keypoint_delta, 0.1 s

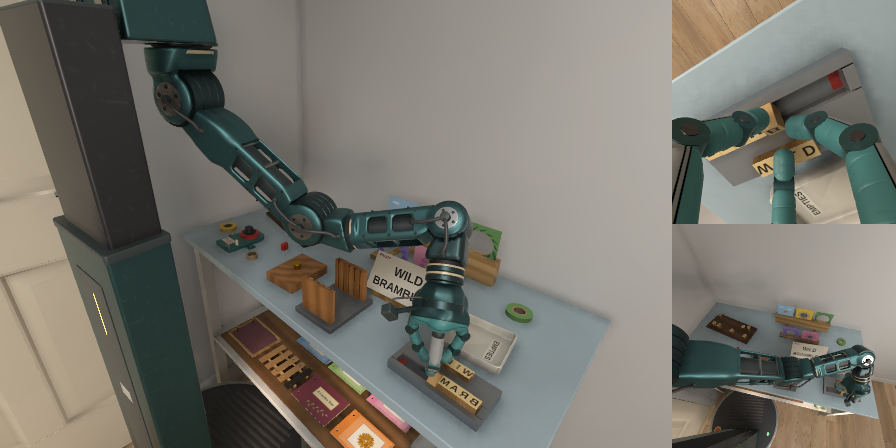R 176 478 467, 0 100 0, 26 0 97, 23, tips 0 -22 152, 9 5 151, -24 14 152. Camera 538, 1 42 91, 100 -2 0

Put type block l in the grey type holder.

R502478549504500494491500508t500499500i509506501m503498500
